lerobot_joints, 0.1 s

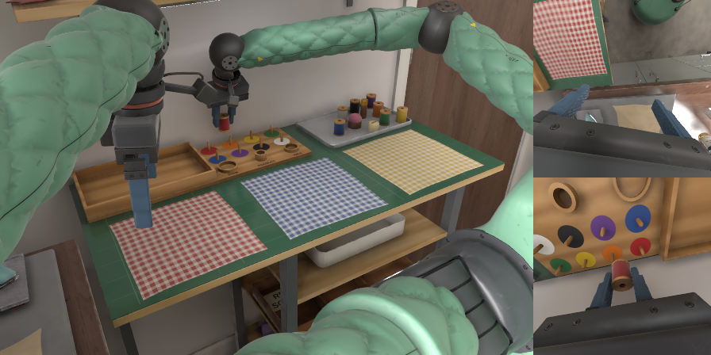R joints 108 11 -101 82 -91 79 -108, 875 144 93, 34 0 -94, 2 100 0, 31. L joints 36 121 -6 135 126 -95 105, 378 470 253, 3 8 -100, -94 34 0, 110. Torso joints 513. Base. Camera -142 564 574, 75 -40 -52, -49 -87 -4
{"right_j1.pos": 107.9, "right_j2.pos": 11.2, "right_j3.pos": -100.6, "right_j4.pos": 82.4, "right_j5.pos": -90.7, "right_j6.pos": 78.9, "right_j7.pos": -107.6, "right_grip.pos": 28, "left_j1.pos": 35.8, "left_j2.pos": 120.7, "left_j3.pos": -5.7, "left_j4.pos": 134.8, "left_j5.pos": 126.2, "left_j6.pos": -95.1, "left_j7.pos": 104.7, "left_grip.pos": 100, "t1.pos": 512.7, "forward.pos": 0.0, "left.pos": 0.0, "turn_left.pos": 0.0}

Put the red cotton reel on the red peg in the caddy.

{"right_j1.pos": 107.1, "right_j2.pos": 7.9, "right_j3.pos": -100.4, "right_j4.pos": 79.2, "right_j5.pos": -91.0, "right_j6.pos": 78.7, "right_j7.pos": -107.4, "right_grip.pos": 25, "left_j1.pos": 35.7, "left_j2.pos": 120.7, "left_j3.pos": -5.6, "left_j4.pos": 134.9, "left_j5.pos": 126.3, "left_j6.pos": -95.1, "left_j7.pos": 104.8, "left_grip.pos": 100, "t1.pos": 512.8, "forward.pos": 0.0, "left.pos": 0.0, "turn_left.pos": 0.0}
